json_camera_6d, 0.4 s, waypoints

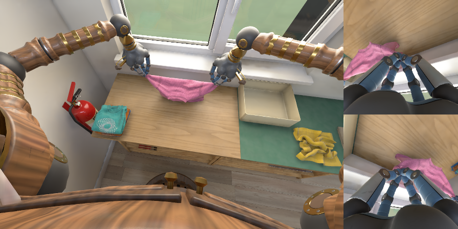R 248 -183 842, -14 37 92, -93 -37 1, 1, tips 0 -9 179, 9 1 181, 1 11 180, -11 3 180. L -160 -242 874, 17 41 89, -98 16 11, 0, tips 0 9 180, 11 2 183, -1 -11 182, -12 -1 182. Base. Camera 1780, 0 -47 -88
{"right": {"position": [0.248, -0.183, 0.842], "rotation": [-0.339, 0.853, -0.396, -0.930, -0.367, 0.005], "gripper": 0.001, "thumb": [0.000, -0.009, 0.179], "index": [0.009, 0.001, 0.181], "middle": [0.001, 0.011, 0.180], "ring": [-0.011, 0.003, 0.180]}, "left": {"position": [-0.160, -0.242, 0.874], "rotation": [0.100, 0.895, -0.434, -0.980, 0.164, 0.113], "gripper": 0.000, "thumb": [0.000, 0.009, 0.180], "index": [0.011, 0.002, 0.183], "middle": [-0.001, -0.011, 0.182], "ring": [-0.012, -0.001, 0.182]}, "base": [0.000, 0.000, 0.000]}

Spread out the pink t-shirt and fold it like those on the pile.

{"right": {"position": [0.241, -0.135, 0.853], "rotation": [-0.334, 0.841, -0.426, -0.931, -0.366, 0.007], "gripper": 0.000, "thumb": [0.000, 0.019, 0.160], "index": [-0.031, 0.000, 0.147], "middle": [0.000, -0.028, 0.149], "ring": [0.030, 0.000, 0.148]}, "left": {"position": [-0.166, -0.193, 0.885], "rotation": [0.100, 0.884, -0.457, -0.980, 0.166, 0.107], "gripper": 0.000, "thumb": [0.000, -0.021, 0.160], "index": [-0.035, 0.000, 0.148], "middle": [0.000, 0.033, 0.149], "ring": [0.033, 0.000, 0.148]}, "base": [0.000, 0.000, 0.000]}
